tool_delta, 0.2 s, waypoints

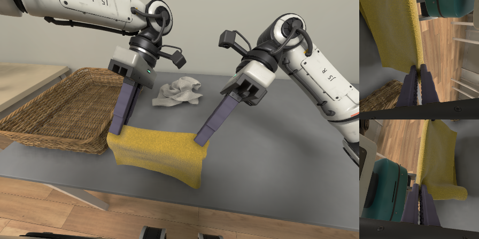R 48 237 171, -59 64 -49, 10 66 74, 4. L -148 237 201, -37 72 -60, -10 -67 -74, 8. Base. Head 6 46. Camera 1169, 0 72 70, 100 0 0

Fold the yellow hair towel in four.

R491479515502501501496 L505520518498500501497 B500500500
